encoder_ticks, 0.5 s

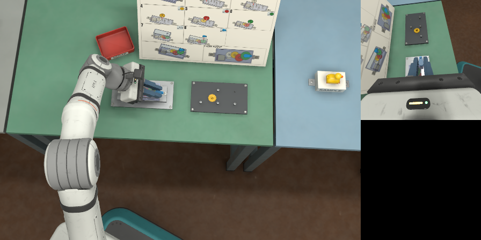R joints -31 38 97 -52 63 -52, 612 151 86, 31 -64 -71, -90 -43 -1, 13. Torso joints 412. Camera 281 -100 1291, 23 12 -97, 48 -88 1
1693,2477,3149,1455,2768,1453,13,412

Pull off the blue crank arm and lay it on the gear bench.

1763,2438,3327,1345,2656,1561,0,412
